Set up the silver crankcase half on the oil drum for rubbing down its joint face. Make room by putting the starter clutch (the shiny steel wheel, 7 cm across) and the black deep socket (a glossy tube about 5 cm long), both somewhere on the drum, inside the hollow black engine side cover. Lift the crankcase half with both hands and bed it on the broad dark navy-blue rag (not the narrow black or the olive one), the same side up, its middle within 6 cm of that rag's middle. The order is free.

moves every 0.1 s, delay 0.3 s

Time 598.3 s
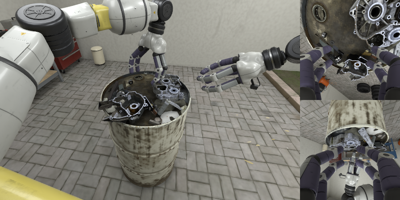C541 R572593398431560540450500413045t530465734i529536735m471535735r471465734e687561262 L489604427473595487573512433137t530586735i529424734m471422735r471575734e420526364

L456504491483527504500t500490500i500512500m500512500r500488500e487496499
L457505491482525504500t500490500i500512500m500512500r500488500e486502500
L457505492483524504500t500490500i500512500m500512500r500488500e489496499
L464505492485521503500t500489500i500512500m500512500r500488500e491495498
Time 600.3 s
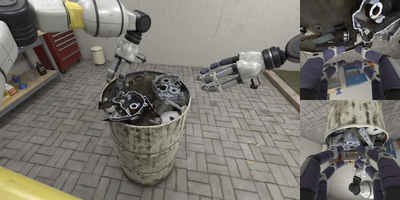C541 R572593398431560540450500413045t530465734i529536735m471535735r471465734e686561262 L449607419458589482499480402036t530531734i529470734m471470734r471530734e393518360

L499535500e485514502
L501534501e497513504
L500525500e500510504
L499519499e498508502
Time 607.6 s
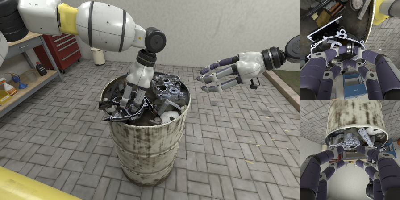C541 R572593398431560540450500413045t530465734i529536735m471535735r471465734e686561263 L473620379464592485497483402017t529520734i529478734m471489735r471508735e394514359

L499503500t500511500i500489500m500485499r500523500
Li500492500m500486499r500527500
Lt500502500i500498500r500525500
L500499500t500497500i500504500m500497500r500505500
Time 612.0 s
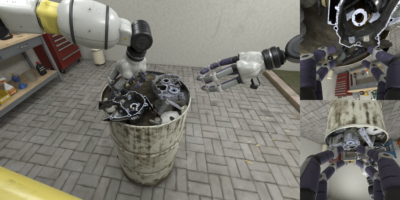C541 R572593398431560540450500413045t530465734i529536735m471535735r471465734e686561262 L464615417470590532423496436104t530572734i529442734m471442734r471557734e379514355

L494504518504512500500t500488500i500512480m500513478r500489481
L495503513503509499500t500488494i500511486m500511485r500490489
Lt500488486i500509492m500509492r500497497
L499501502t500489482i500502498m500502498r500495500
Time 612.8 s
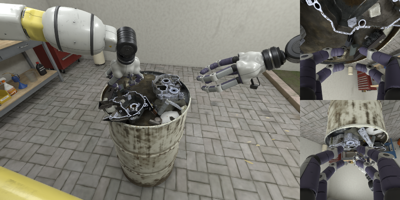C541 R572593398431560540450500413045t530465734i529536735m471535735r471465734e686561263 L461618431481587546408500462045t530539718i529468711m471468711r471531711e368518354

L500501500t500498499i500501500m500501500r500500499
L500509500i500498501r500502501
L500519501
L500528501r500502501
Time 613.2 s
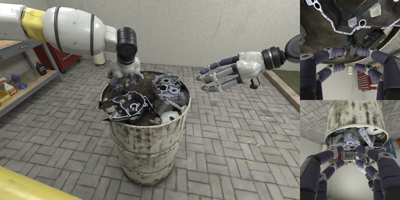C541 R572593398431560540450500413045t530465734i529536735m471535735r471465734e686561263 L461618431481587546408500462033t530533713i529474709m471474709r471525709e369518354

L500530501m500499500
L500527500e505509505
L500522500
L501517500
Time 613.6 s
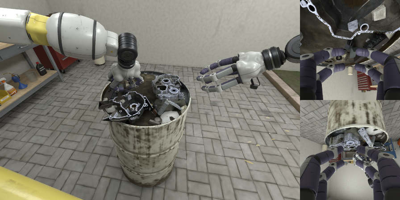C541 R572593398431560540450500413045t530465734i529536735m471535735r471465734e686561262 L461627431481587546408500461034t530530711i529470711m471471710r471529710e370522356

L500514499
L499509499500499500500
hold
L500502500500500500500
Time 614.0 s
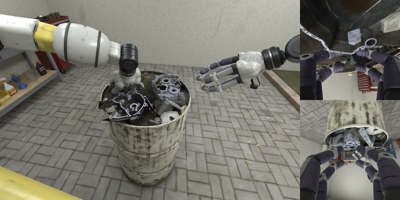C541 R572593398431560540450500413045t530465734i529536735m471535735r471465734e686561263 L461636431481587546408500461034t530530711i529470711m471471710r471529710e371525357

hold
Lt500495500i500504500m500505500r500495500
hold
L499502500i500504500m500505500r500495500
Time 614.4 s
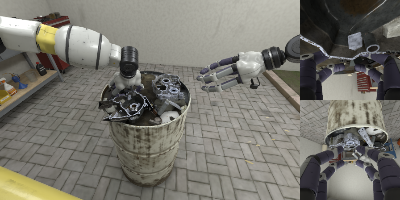C541 R572593398431560540450500413045t530465734i529536735m471535735r471465734e686561263 L461637431480587546408500461034t530530710i529471710m471471710r471530710e371525357

Lt500502500i500504501m500505500r500495500
Li500504501m500505500r500495500
Lt500503501i500504501m500505500r500495500
L499501500i500504501m500505500r500495500
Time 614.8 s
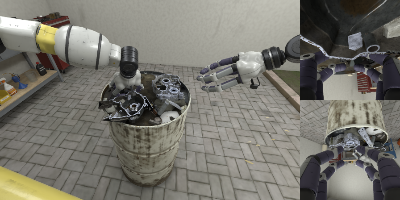C541 R572593398431560540450500413045t530465734i529536735m471535735r471465734e686561263 L461637431481587546408500461025t530525710i529474710m471476710r471524710e371525358

Li500504501m500505500r500495500
Li500505500m500505500r500495500
Li500505500m500505500r500495500
Li500499500m500505500r500495500
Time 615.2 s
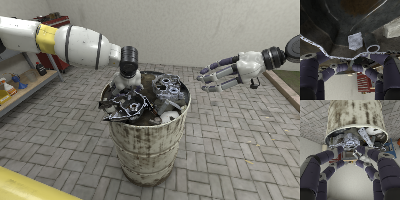C541 R572593398431560540450500413045t530465734i529536735m471535735r471465734e686561263 L461637431481587546408500461023t530527710i529479710m471482710r471518710e371525358

Lm500505500r500495500
Lt500496500i500502499m500501499r500499499
Lt500495499i500506498m500503497r500497497
Lt500493498i500510496m500506495r500494495
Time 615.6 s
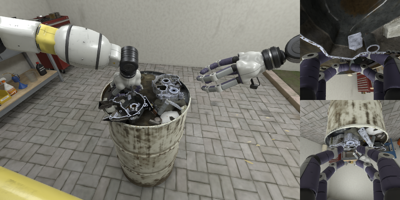C541 R572593398431560540450500413045t530465734i529536735m471535735r471465734e686561263 L461637431480587546408500461021t530528710i529481710m471488710r471512711e371525358

Li500510496m500507496r500493496
Lt500493498i500511496m500507497r500493497
hold
Li500510496
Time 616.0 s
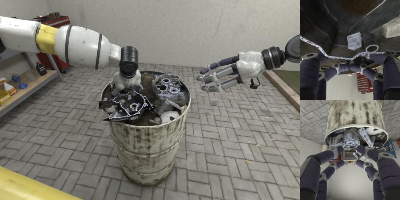C541 R572593398431560540450500413045t530465734i529536735m471535735r471465734e686561263 L461637431480587546408500461018t530525710i529482710m471489709r471511709e371525358

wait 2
L500495501
L500487501
L500479501
L500474499t500495498i500508496m500504498r500496498
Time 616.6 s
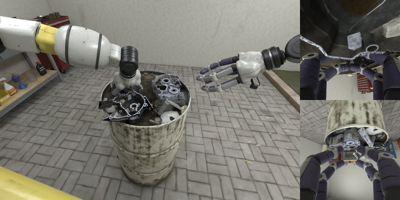C541 R572593398431560540450500413045t530465734i529536735m471535735r471465734e686561263 L461637431480587546408500461017t530525710i529482711m471490709r471510709e371525357

L500470499i500509496m500505498r500495498
L500467500t500494497i500510495m500506497r500494497
L500470500t500493497i500511495m500507497r500493497e499485494
L500478501
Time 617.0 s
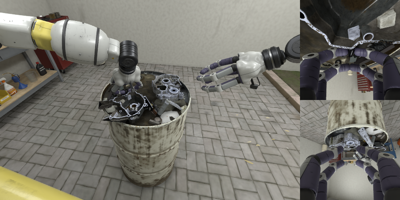C541 R572593398431560540450500413045t530465734i529536735m471535735r471465734e686561262 L461628431481587546408500461017t530525711i529482711m471490709r471511709e369521355

L500489501
Li500510495
hold
hold
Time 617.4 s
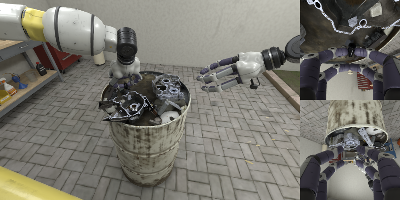C541 R572593398431560540450500413045t530465734i529536735m471535735r471465734e686561263 L461617431481587546408500461017t530525711i529482711m471490709r471510709e369517353

L501499495500496500500
L502500490499492501500
L504500484499487501500
L504500480498484501500
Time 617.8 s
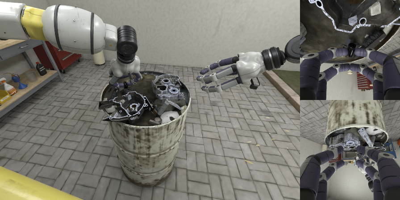C541 R572593398431560540450500413045t530465734i529536735m471535735r471465734e686561262 L460617431480587546408500460017t530525711i529482711m471490710r471510710e369517354

L503500479498482502500
L503501478497481502500
L504501477497480502500
L503501477497480502500e526495504
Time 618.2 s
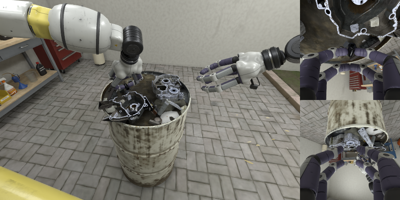C541 R572593398431560540450500413045t530465734i529536735m471535735r471465734e686561263 L461617423471587540418499443017t530525711i529482711m471490710r471510710e378515355

L503501477497481502500
L503500477498481502500
L503501477498480502500
L503501478497480501500
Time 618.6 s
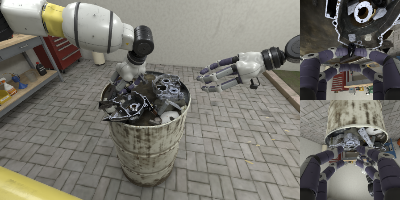C541 R572593398431560539450500413045t530465734i529536735m471535735r471465734e686561263 L462617414460587528437495423017t530525711i529482711m471490710r471510710e387513357

L502501478497480501500
L502500478497481501500
L502501478497481502500e512501502
L502501478497481502500e511501502
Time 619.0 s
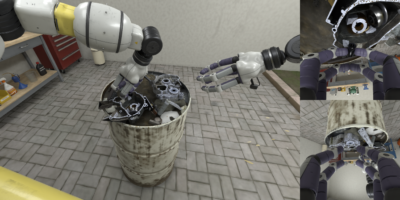C541 R572593398431560540450500413045t530465734i529536735m471535735r471465734e686561263 L463617403453587513461493408017t530525711i529482711m471490710r471510710e394514359

L502506481497484501500e507505503
L501511485498487501500e504507503
L500515492e503509504
L500517497499497500500e502509504
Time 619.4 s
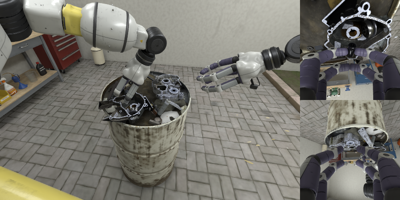C541 R572593398431560540450500413045t530465734i529536735m471535735r471465734e686561263 L463617393449586497488490401017t530525711i529482711m471490710r471510710e398515359

L500515500e501507503
L500514500
L500508500
hold
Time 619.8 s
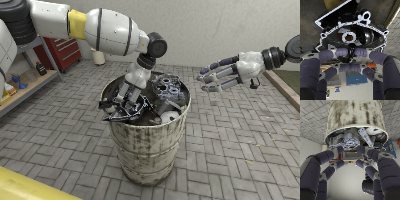C541 R572593398431560540450500413045t530465734i529536735m471535735r471465734e686561263 L463624390449586491497488401017t530525711i529482711m471490710r471510710e399518361

hold
L500500500500500500500
hold
hold
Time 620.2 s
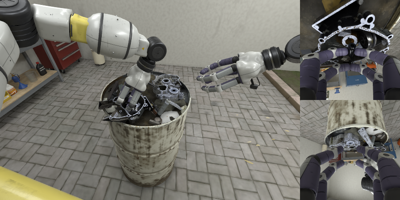C541 R572593398431560540450500413045t530465734i529536735m471535735r471465734e686561263 L463626390450586491497487401017t529525711i529482711m471490710r471510710e399519361

hold
Lt500496498i500506497m500504498r500496498
Lt500499500i500501500m500501500r500499500
Lt500502500i500498500m500498500r500502500
Lt500504500i500497500m500496500r500504500
